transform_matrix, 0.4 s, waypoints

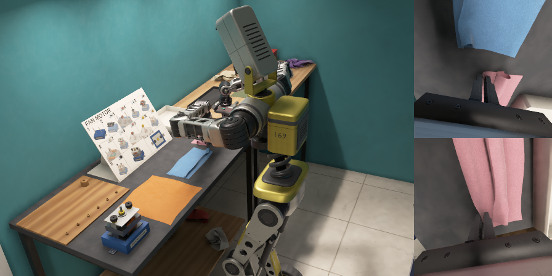R 392 -387 14, 4 0 -100, 100 -3 4, 5. L 394 -189 17, 4 -18 -98, 100 -2 4, 6. Base. Camera -476 1312 970, 44 -76 -47, -88 -47 -7
right matrix: 0.027 0.999 0.040 0.392 1.000 -0.027 0.001 -0.387 0.002 0.040 -0.999 0.014; gripper: 0.005
left matrix: 0.032 0.999 0.040 0.394 0.983 -0.024 -0.180 -0.189 -0.178 0.045 -0.983 0.017; gripper: 0.006
base: 0.000 0.000 0.000

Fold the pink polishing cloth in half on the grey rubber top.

right matrix: 0.027 0.999 0.034 0.387 1.000 -0.027 -0.003 -0.387 -0.002 0.035 -0.999 0.013; gripper: 0.006
left matrix: 0.030 0.999 0.031 0.388 0.984 -0.024 -0.177 -0.189 -0.176 0.036 -0.984 0.014
base: 0.000 0.000 -0.001
